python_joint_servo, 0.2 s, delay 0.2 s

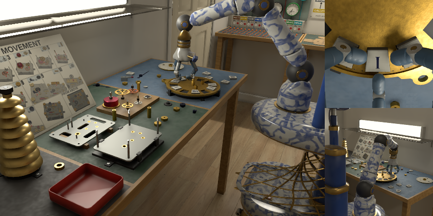R joints -17 30 6 82 -3 68 -6, 540 187 814, 0 0 -100, 87 50 0, 33, tips 0 -25 133, 21 12 131, -21 12 132. Torso joints 320. Base. Camera -20 1407 1269, 43 -80 -41, -87 -48 2
arm.servo_j([-0.300, 0.529, 0.102, 1.427, -0.053, 1.185, -0.112])
arm.gripper.move(0.033)
arm.move_thumb(0.000, -0.025, 0.133)
arm.move_index(0.021, 0.012, 0.131)
arm.move_middle(-0.021, 0.012, 0.132)
torso.move(0.320)
base.move(0.000, 0.000, 0.000)

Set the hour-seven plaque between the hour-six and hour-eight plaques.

arm.servo_j([-0.300, 0.525, 0.103, 1.413, -0.053, 1.204, -0.112])
arm.gripper.move(0.045)
arm.move_thumb(0.000, -0.031, 0.132)
arm.move_index(0.026, 0.015, 0.132)
arm.move_middle(-0.025, 0.015, 0.132)
